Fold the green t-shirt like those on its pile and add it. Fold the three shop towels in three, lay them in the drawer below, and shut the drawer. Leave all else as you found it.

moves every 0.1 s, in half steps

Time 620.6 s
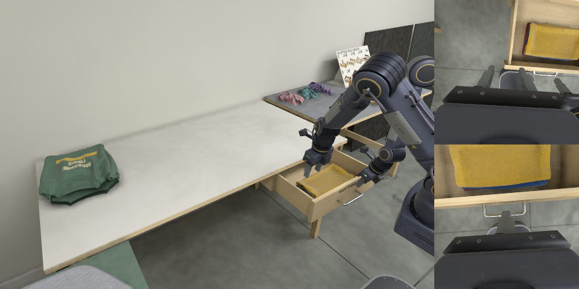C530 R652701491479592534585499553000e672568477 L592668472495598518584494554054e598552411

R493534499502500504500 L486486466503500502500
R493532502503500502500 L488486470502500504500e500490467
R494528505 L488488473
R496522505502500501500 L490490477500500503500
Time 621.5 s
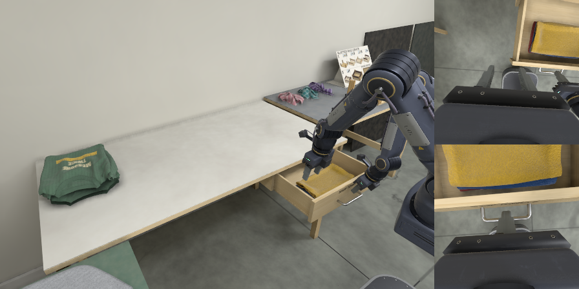C530 R650709492478591536585500553000e668578481 L588665465493598520584495554054e599548402

R498498506
R493498512
R492498517502500501500
R491498518
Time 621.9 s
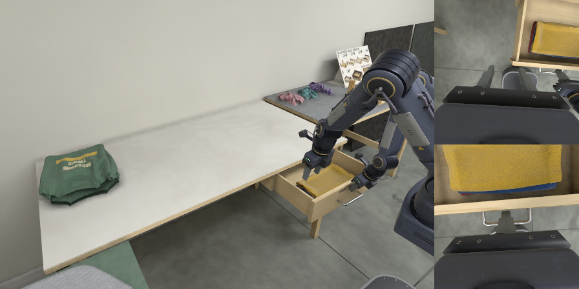C530 R648709495477590536585500553000e668578481 L588665465493598520584495554054e599548402

R490500520
R486498527503500502500
R484498530e506504512 L502498501
R481498534
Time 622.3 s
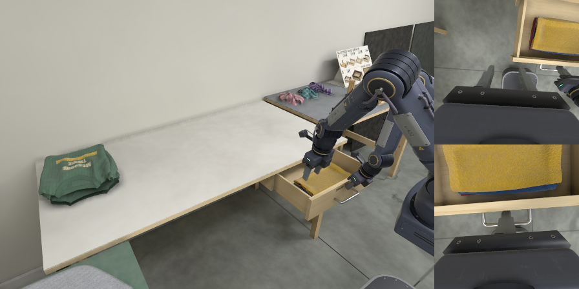C530 R646709499477590536585500553000e669578482 L588665465493598520584495554054e599549402

R481498534503500502500
R480498535
R479498537505500504500
R478498538
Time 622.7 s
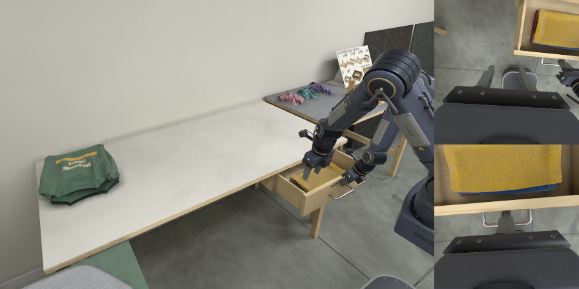C530 R642709505476590537585500553000e669579482 L588665465493598520584495554054e599549402

R478498538
R476496540503500502500
R476496540505500504500
R477496543
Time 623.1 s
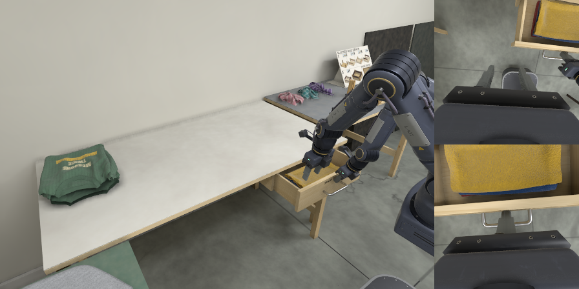C530 R637709513476589538585500553000e668580482 L588665465493598520584495554054e599549402

R477496543506500502500
R476496540
R475496542505500504500
R475496542
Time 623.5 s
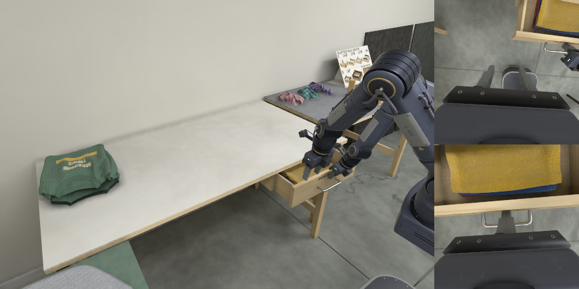C530 R632709520475588540585500553000e666583480 L588665465493598520584495554054e599549402

R476496544505500504500
R475496542
R476494540506500502500
R478494538
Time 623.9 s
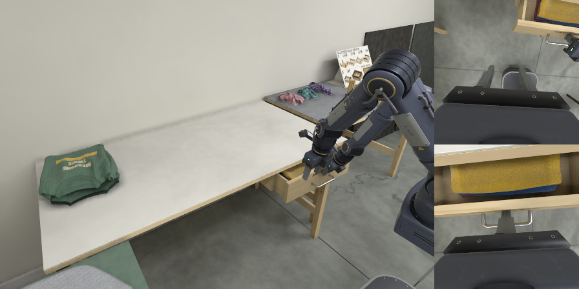C530 R628709528475588541585500553000e663587477 L588665465493598520584495554054e599549402

R476494540505500504500
R478494538505500504500
R478494538505500504500
R480494535505500504500
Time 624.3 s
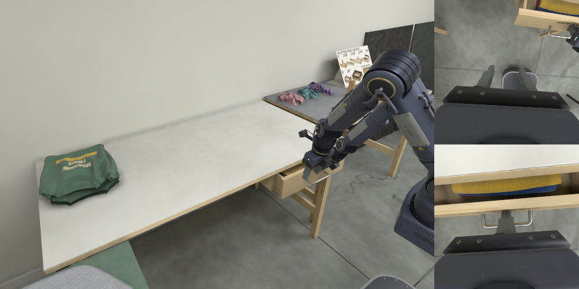C530 R623709535474587542585500553000e660591474 L588665465493598520584495554054e599549402

R481494534
R481494534
R483494532505500504500
R484494530
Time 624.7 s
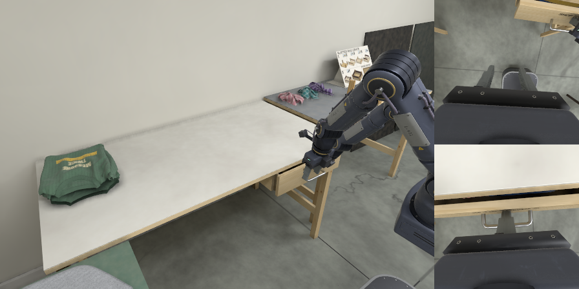C530 R620709540473586543585500553000e659596473 L588665465493598520584495554054e599549402

R485494529
R486494525506500502500
R487494523
R488494521
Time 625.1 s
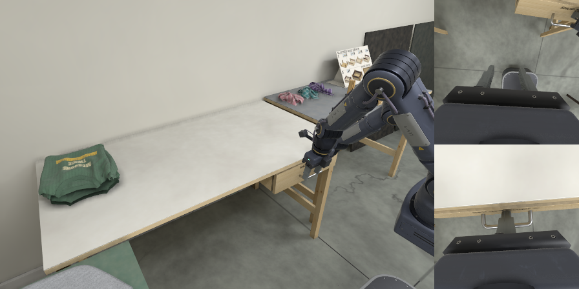C530 R617709544472586544585500553000e658600472 L588665465493598520584495554054e599549402

R492494514
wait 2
R497494508
R495494509
R494494511
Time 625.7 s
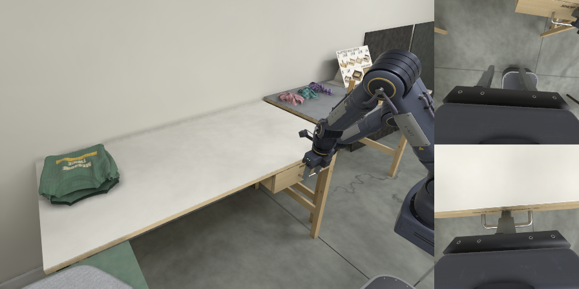C530 R617709545473586544585500553000e657602472 L588665465493598520584495554054e599549402

R493494512
hold
hold
R497494508 L503498500500500500503
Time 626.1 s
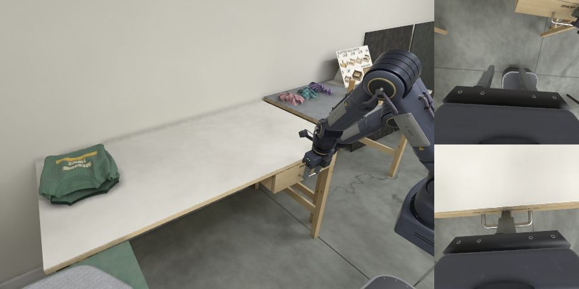C530 R617709545473586544585500553000e657602472 L588665465493598520584495554054e599549402

R500492503 L503498500500500500505
R504492498
R507490491 L501498498500500500507
R514490483
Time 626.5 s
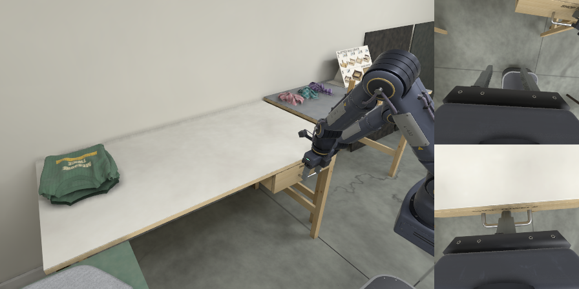C530 R617708544472585545585500553000e658599473 L588665465493598520584495554061e599549402

R516488480500500500510 L504498498502500501503
R517488478500500500506
R521486476497500500513 L503498500500500500503
R531478476494500498500
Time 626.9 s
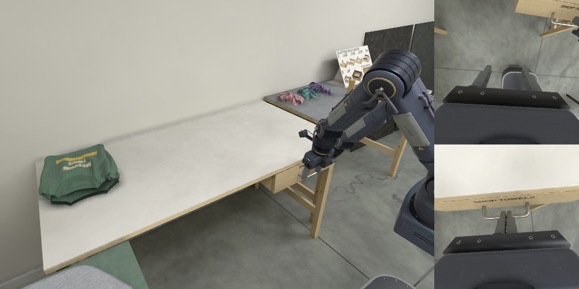C530 R621705539472586544585500553002e660592474 L588665465493598520584495554067e599548402

R542472479492498497523 L503498500500500500503
R554462479490496497500
R568456484490498497534 L503498500500500500503
R575450488490498497500
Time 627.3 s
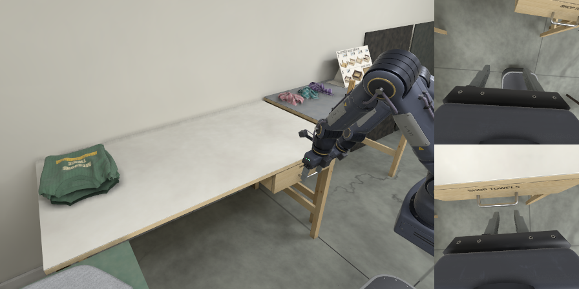C530 R634697536474589537584502555037e669578481 L588665465493598520584495554073e599549402

R583446488489498494517 L501498498500500500503
R584446490489498494500 L503498500
R583448491488498496509 L503498500500500500503
R580454492488498496500e547448501
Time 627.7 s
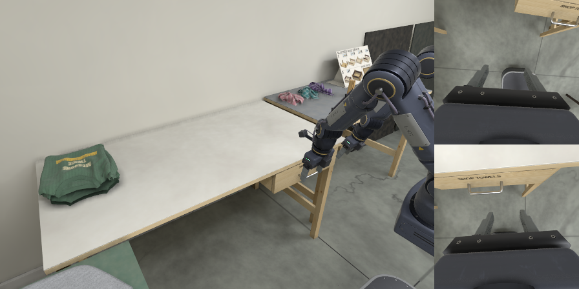C530 R652685534476593529583503556058e682563486 L588665465493598520584495554079e599549402

R577456492491500495508e537454488 L501498498500500500503
R573458491491500495500
R572460493491500495508
R571462494491500495500 L503498500
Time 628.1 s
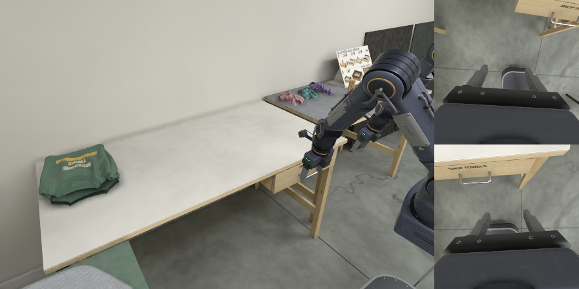C530 R667676533479595523583504556074e692553484 L588665465494598520584494554082e599549402

R568466494494500495506 L503498500500500503504
R565468498494500495500
R562470498492500497506 L503498500500500500500
R555474497492500497500
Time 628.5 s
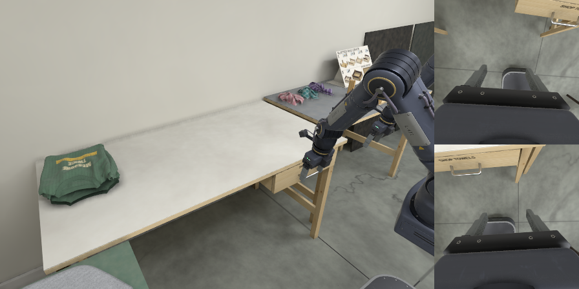C530 R681670532482597518583505556086e700547482 L588665465493598520584495554086e599548402

R552476498494500495504 L501500498500500500504
R547478498495500496500
R540482498497500498500
R524488498
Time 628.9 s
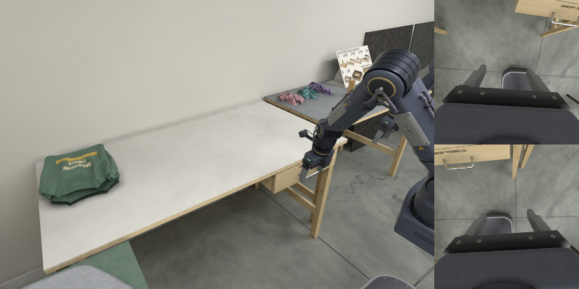C530 R690665532484598515583505556090e705543480 L588665465493598520584495554090e599549402

hold
hold
hold
hold
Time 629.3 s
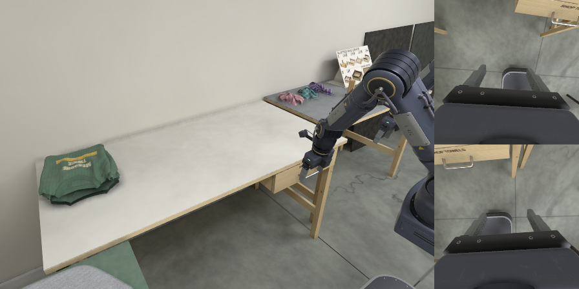C530 R690665532484598515583505556090e705543480 L588665465493598520584495554090e599549402

hold
hold
hold
hold
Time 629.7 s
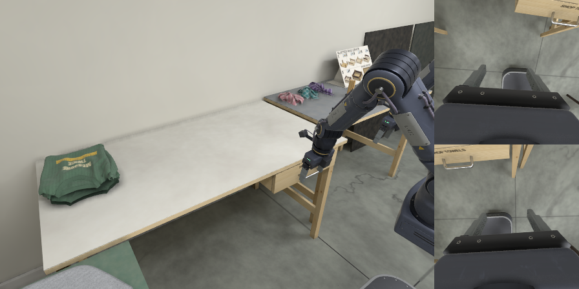C530 R690665532484598515583505556090e705543480 L588665465493598520584495554090e599549402

hold
hold
hold
hold
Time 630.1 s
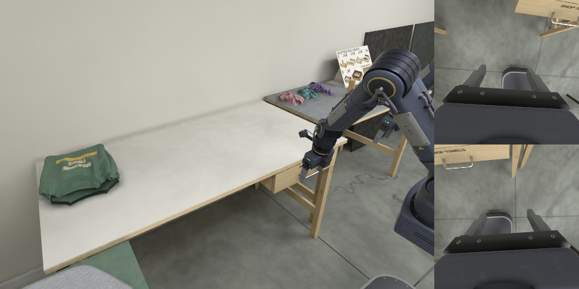C530 R690665532484598515583505556090e705543480 L588665465493598520584495554090e599549402

done
